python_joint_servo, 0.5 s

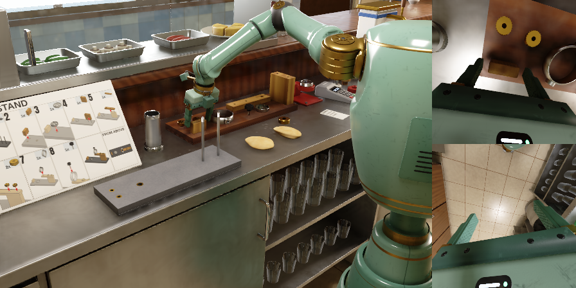R joints 4 137 5 125 154 -78 63, 335 -340 1183, 0 0 -100, 22 98 0, 110. L joints 110 27 113 101 81 65 -101, 237 673 967, 17 19 -97, 76 -65 0, 78. Torso joints 379. Base. Camera -1147 356 1557, 89 16 -43, 18 -98 1
right.servo_j([0.066, 2.395, 0.080, 2.190, 2.696, -1.368, 1.107])
right.gripper.move(0.110)
left.servo_j([1.915, 0.475, 1.976, 1.760, 1.414, 1.140, -1.754])
left.gripper.move(0.078)
torso.move(0.379)
base.move(0.000, 0.000, 0.000)

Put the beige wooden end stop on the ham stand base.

left.servo_j([1.870, 0.492, 2.023, 1.738, 1.466, 1.118, -1.766])
